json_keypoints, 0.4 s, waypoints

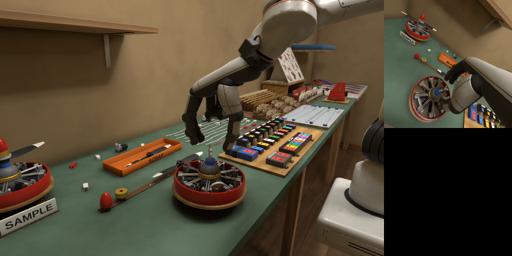R 401 371 142, 1 0 -100, 100 -1 1, 62, tips 21 25 177, 34 108 178, 9 108 178, -14 57 94, -30 55 85. Base. Camera 111 821 334, 59 -76 -29, -79 -62 1
{"arm": {"points": [399.9, 371.5, 261.6, 360.1, 371.6, 141.2, 442.3, 370.4, 142.1], "thumb": [20.9, 24.6, 176.7], "index": [33.7, 108.2, 178.1], "middle": [8.7, 107.8, 177.5], "ring": [-13.9, 57.0, 93.5], "little": [-30.0, 55.3, 84.6]}, "base": [0.0, 0.0, 0.000]}

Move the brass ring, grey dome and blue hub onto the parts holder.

{"arm": {"points": [394.9, 382.8, 197.1, 353.4, 382.6, 77.2, 435.6, 381.6, 76.9], "thumb": [21.0, 24.4, 176.7], "index": [33.6, 108.3, 178.0], "middle": [8.7, 107.9, 177.5], "ring": [-14.1, 56.8, 93.1], "little": [-29.7, 55.3, 84.6]}, "base": [0.0, 0.1, 0.000]}
